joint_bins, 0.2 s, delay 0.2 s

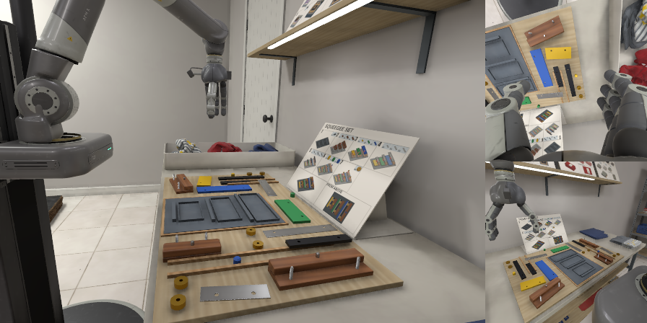R joints -14 16 21 97 -29 80 -67, 506 267 293, 0 0 -100, 18 98 0, 136, tips 0 -81 176, 30 78 179, 0 78 179, -30 78 179. Torso joints 734. Base. Camera 449 -776 341, 16 96 -23, 99 -16 4

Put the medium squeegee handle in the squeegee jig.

127 119 125 139 132 126 157 180 128 131 128 128 122 128 128 122 128 128 121 128 128 128 128 128
